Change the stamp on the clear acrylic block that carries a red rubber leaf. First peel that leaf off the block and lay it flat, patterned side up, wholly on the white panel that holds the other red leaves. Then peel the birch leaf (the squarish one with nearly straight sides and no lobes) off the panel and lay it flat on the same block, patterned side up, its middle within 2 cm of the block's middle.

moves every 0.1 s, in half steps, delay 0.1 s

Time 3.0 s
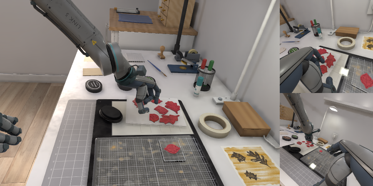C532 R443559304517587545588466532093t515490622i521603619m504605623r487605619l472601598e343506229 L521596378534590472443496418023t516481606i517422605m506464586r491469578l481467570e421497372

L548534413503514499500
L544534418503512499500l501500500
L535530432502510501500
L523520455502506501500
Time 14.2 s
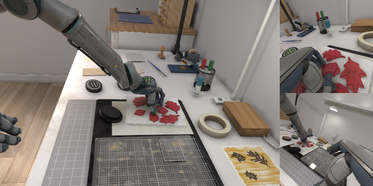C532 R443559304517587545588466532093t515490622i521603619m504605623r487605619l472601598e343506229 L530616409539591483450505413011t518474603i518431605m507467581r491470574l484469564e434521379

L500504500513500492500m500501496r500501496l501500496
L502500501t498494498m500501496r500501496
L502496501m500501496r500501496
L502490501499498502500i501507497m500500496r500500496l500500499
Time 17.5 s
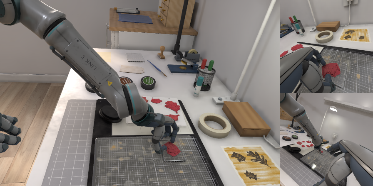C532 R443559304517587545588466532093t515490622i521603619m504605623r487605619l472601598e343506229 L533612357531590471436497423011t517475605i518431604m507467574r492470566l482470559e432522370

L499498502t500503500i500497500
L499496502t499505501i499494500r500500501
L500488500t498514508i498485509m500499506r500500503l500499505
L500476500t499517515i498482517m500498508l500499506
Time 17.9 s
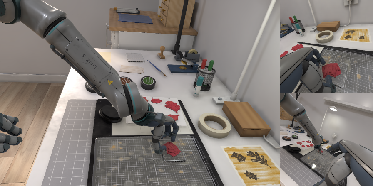C532 R444559304517587545588466532093t515490622i521603619m504605623r487605619l472601598e343506229 L533612357531591471436497423017t516479605i517427605m507467575r492470568l482470560e431521371

L491456501t498516515m499497508r499500503l500499504
L480438504t500510509i499494508m499498506r499499503l500499502
L455432508i500496501r499499503l500499502
L432438515m500499503r500499503l500499503e451408488
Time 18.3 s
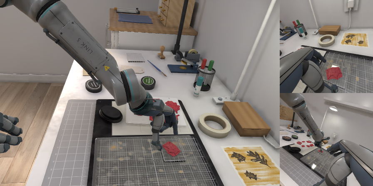C532 R444559304517587545588466532093t515490622i521603619m504605623r487605619l472601598e343506229 L530601357531590471436497423045t515497622i515410622m506464585r491470573l482469565e429513371

L424450521i500498500r500499503e444416484
L425462522r500499503l501499502e443432481
L444476517l501499502e456454486
L465486510r500500502e473474493
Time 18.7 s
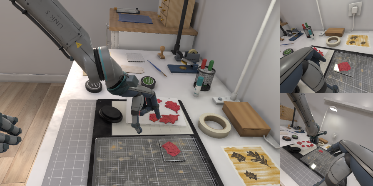C532 R443559304517587545588466532093t515490622i521603619m504605623r487605619l472601598e343506229 L513591362531590471436497423047t516497622i515407622m506464587r491468577l482467568e415493365

L484496503e490488499
Ll500500501e497496501
hold
L500500500
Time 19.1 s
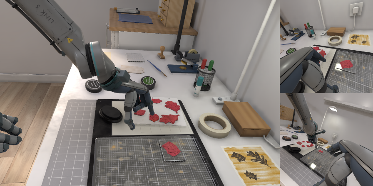C532 R444559304517587545588466532093t515490622i521603619m504605623r487605619l472601598e343506229 L511590362531590471436497423047t516497622i515407622m506464587r491469578l482467569e414492365

Ll500500501
hold
hold
hold
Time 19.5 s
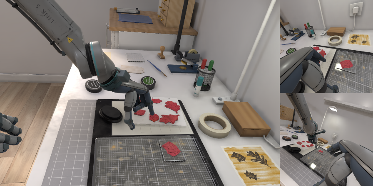C532 R443559304517587545588466532093t515490622i521603619m504605623r487605619l472601598e343506229 L511590362531590471436497423047t516497622i515407622m506464587r491469579l482467570e414492365

hold
hold
hold
hold
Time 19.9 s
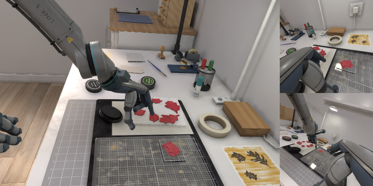C532 R443559304517587545588466532093t515490622i521603619m504605623r487605619l472601598e343506229 L511590362531591471436497423047t516497622i515407622m506464587r491469579l482467570e414492365

done
